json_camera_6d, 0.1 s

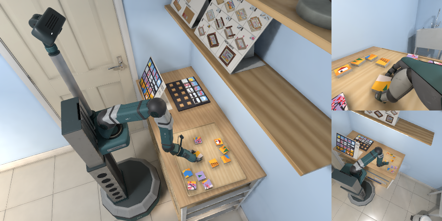R 213 302 1316, 61 13 78, 59 59 -55, 32, tips 15 13 124, 15 77 126, 7 44 74. Base. Camera 1227, -6 -65 -76
{"arm": {"position": [0.213, 0.302, 1.316], "rotation": [0.535, -0.796, -0.283, 0.587, 0.591, -0.553], "gripper": 0.032, "thumb": [0.015, 0.013, 0.124], "index": [0.015, 0.077, 0.126], "middle": [0.007, 0.044, 0.074]}, "base": [0.000, 0.000, 0.000]}

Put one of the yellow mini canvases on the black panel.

{"arm": {"position": [0.213, 0.302, 1.316], "rotation": [0.535, -0.796, -0.283, 0.587, 0.591, -0.554], "gripper": 0.016, "thumb": [0.015, 0.018, 0.124], "index": [0.016, 0.070, 0.125], "middle": [0.007, 0.044, 0.071]}, "base": [0.000, 0.000, 0.000]}
